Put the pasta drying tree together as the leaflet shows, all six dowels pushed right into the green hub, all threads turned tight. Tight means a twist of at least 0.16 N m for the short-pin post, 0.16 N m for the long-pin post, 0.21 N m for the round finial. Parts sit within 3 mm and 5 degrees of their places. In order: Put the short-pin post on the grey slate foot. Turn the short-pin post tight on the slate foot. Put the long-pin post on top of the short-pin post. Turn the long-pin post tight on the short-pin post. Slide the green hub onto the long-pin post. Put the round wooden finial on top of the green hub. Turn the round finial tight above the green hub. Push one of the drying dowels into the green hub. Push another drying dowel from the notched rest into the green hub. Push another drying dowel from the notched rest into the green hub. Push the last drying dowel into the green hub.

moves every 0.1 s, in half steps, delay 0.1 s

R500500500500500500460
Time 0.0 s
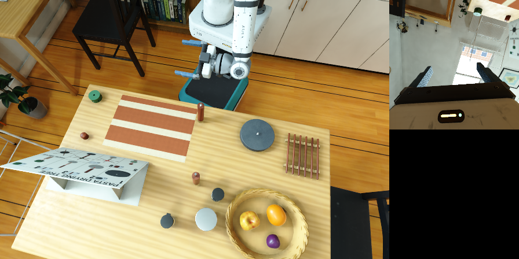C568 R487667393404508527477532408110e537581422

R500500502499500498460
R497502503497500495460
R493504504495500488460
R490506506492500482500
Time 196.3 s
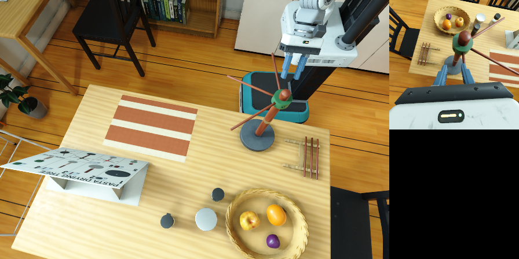C568 R583656353489580441401488503033e631561456

R574564428500504494500
R573570432500504494500
R571574438501504494500
R570580443501506494500
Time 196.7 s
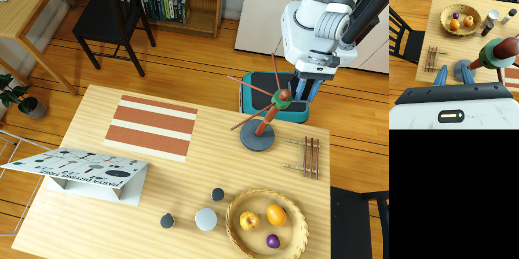C568 R598670340490581442400492506033e630565442

R568586451503506495500
R564592458503508495500
R559596463503508495500
R555600471503510495500
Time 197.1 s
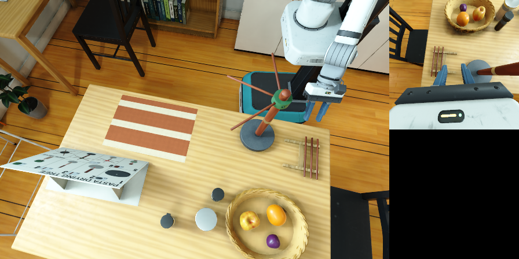C568 R610688331490582444401496511033e631573426

R551604478503510495500
R549606486505512495500
R548606489505510495500
R543600494503510497500
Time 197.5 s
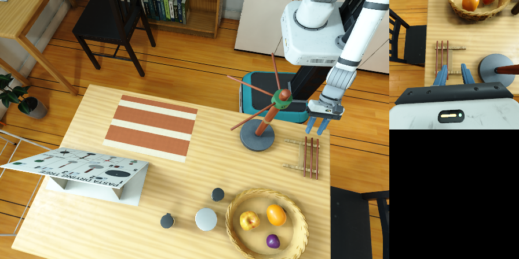C568 R620710327489585448402499518033e634584410

R538592495503508497500
R527576492
R514560487500504498500
R503540486
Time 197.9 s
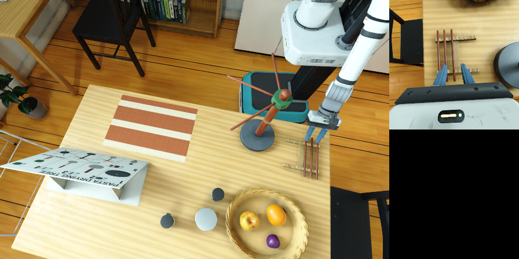C568 R626726325488586450403500523033e636594400

R501522490
R499510496
hold
hold
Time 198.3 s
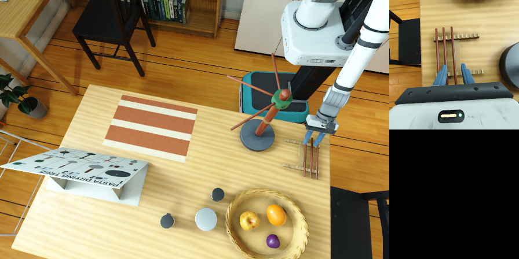C568 R626729324488585449403500523033e636597398

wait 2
R500506494500500500483
R499516489
R496528483
R495536480
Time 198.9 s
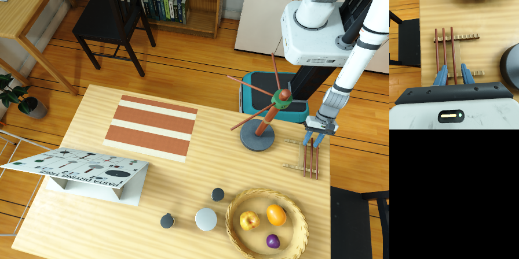C568 R626731323488585449403500523026e636600396

R493536478
R495534480
R496526484
R499518489
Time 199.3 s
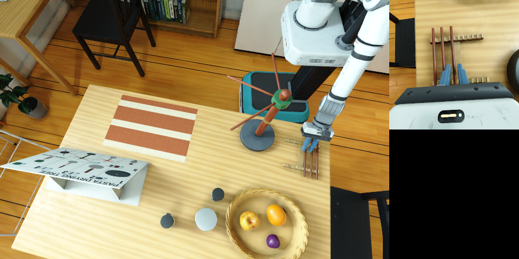C568 R624738319488585450403500523016e635606391

hold
R500502498
hold
hold
R500500500500500500483
